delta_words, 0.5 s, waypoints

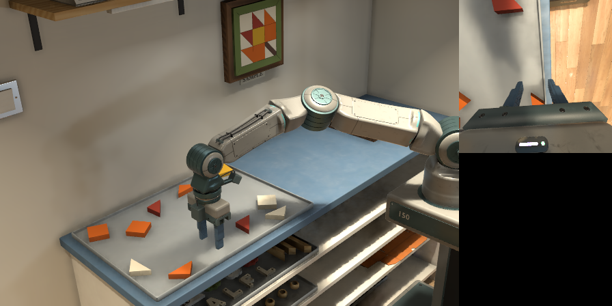R -85 848 1228, 1 100 0, 68 0 -74, 52. Base. Camera 918, -2 44 90, 100 5 0

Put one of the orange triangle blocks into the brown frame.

R away 1 tipaway 0 B593500499
